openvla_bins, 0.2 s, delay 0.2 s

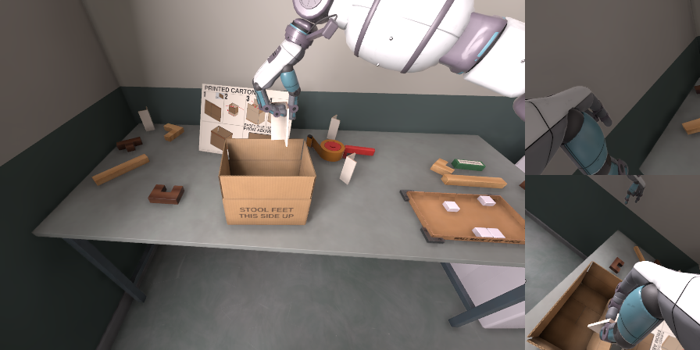R 46 -160 573, 22 71 67, -98 18 13, 0, tips 22 28 155, 29 47 136, 7 49 134. L -663 -21 488, -17 61 77, 84 49 -21, 46, tips 21 -13 153, 21 -103 155, 8 -54 92. Base. Head -7 43. Camera 1414, 0 -73 -68

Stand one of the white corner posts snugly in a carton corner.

128 128 128 128 128 128 0 128 128 128 128 128 128 128 128 128 128 128 128 128 128 128 98 128 128 128 128 128 128 128 128 128 128 128 128 128 128
